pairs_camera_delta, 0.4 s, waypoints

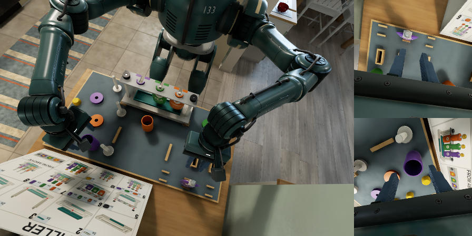R -306 63 523, -14 37 92, -44 80 -40, 62. L 54 142 481, -23 66 72, -95 -31 -2, 30. Base. Camera 1416, 14 -39 -91

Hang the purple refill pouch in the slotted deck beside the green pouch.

R: position x=+0 y=+0 z=+0 | L: position x=+3 y=+48 z=-1 rotation rx=-0.4 ry=+0.2 rz=-0.1 | base forward=+0 left=+0 turn_left=+0.0
